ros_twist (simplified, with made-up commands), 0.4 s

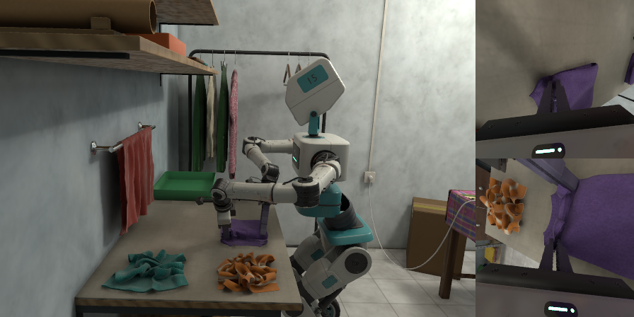R 303 270 757, 12 49 -87, 11 -87 -47, 8. L 447 278 751, -7 -50 -86, 9 -86 50, 7. Base. Camera 407 1674 1349, 0 -98 -20, -100 -1 3

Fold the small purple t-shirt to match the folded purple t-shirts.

right_twist: {linear: {x: 0.000, y: 0.000, z: 0.000}, angular: {x: 0.00, y: 0.00, z: 0.00}}
right_gripper: {position: 0.023}
left_twist: {linear: {x: 0.000, y: 0.000, z: 0.000}, angular: {x: -0.01, y: 0.01, z: 0.00}}
left_gripper: {position: 0.023}
cmd_vel: {linear: {x: 0.000, y: 0.000}, angular: {z: 0.000}}
